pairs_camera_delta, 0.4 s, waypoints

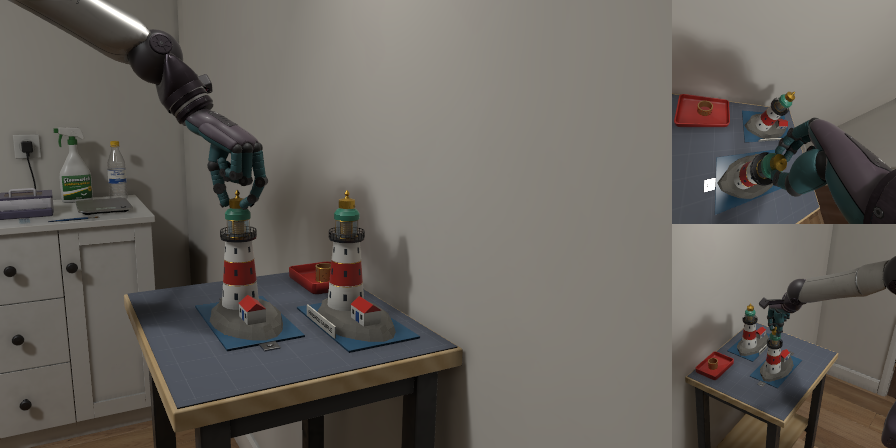R -149 -39 902, 0 98 21, 98 5 -20, 20, tips 15 27 125, 24 63 125, 6 60 126, -10 41 66, -22 39 59. Base. Camera 346, 1 -98 -22

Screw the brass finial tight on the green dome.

position x=+0 y=+1 z=+0 rotation rx=-0.1 ry=+0.5 rz=+0.2 grip=-19 thumb thumb_x=+3 thumb_y=+29 thumb_z=-10 index index_x=-2 index_y=-16 index_z=-5 middle middle_x=+0 middle_y=-11 middle_z=-6 ring ring_x=+0 ring_y=+0 ring_z=-3 little little_x=+1 little_y=+1 little_z=-3 | base forward=+0 left=+0 turn_left=+0.0
